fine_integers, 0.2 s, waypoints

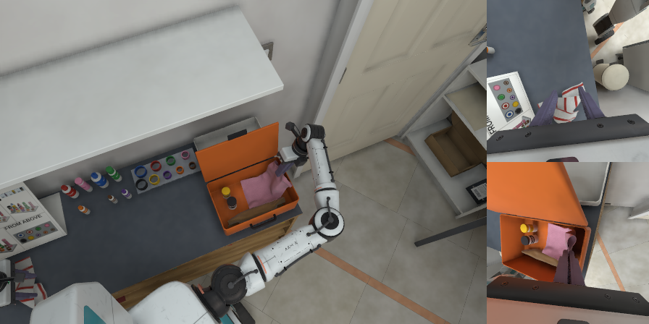R 253 -646 129, 11 35 -93, -28 -89 -36, 3. L 493 271 132, 0 0 -100, -92 40 0, 53. Base. Camera -14 -242 1281, 31 -26 -91, -65 -76 -1
25285,-64580,12907,-27404,4218,-732,283,49291,27080,13222,17265,-26235,-13,5302,0,0,0

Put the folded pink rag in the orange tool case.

25876,-63113,12407,-27458,4217,-742,336,49243,27088,13175,17266,-26237,-10,5302,1,-1,2
